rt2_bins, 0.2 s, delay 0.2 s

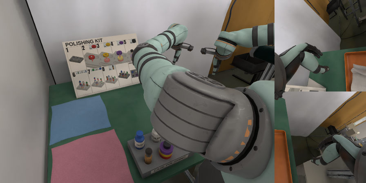R 618 -14 159, 0 0 -100, 91 -41 0, 40, tips 12 13 104, 18 65 106, 3 66 105. L 714 172 160, 3 10 -99, -95 30 0, 40, tips 13 -13 104, 18 -66 105, 3 -66 105. Base. Camera -117 299 532, 81 8 -58, 10 -99 0

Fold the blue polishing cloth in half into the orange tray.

0 128 128 128 128 128 128 128 128 128 128 128 128 128 128 128 128 128 128 128 128 128 128 127 128 128 128 128 128 128 128 128 128 128 128 132
